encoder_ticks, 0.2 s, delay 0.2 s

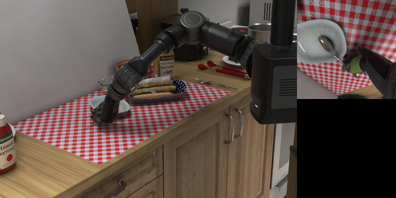R joints 117 40 46 90 73 57 95, 613 -236 37, 79 -54 -30, -20 25 -95, 0, tips 16 42 113, 26 58 112, 6 58 114, -13 47 55, -26 45 51. Torso joints 777. Camera 566 1370 712, -8 -93 -36, -100 10 -2
3382,2499,2567,3073,2879,2691,3127,0,16,42,113,26,58,112,6,58,114,-13,47,55,-26,45,51,777

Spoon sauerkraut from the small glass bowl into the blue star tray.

3386,2496,2572,3061,2890,2701,3129,0,19,55,108,25,52,109,5,50,110,-13,48,55,-26,45,51,777
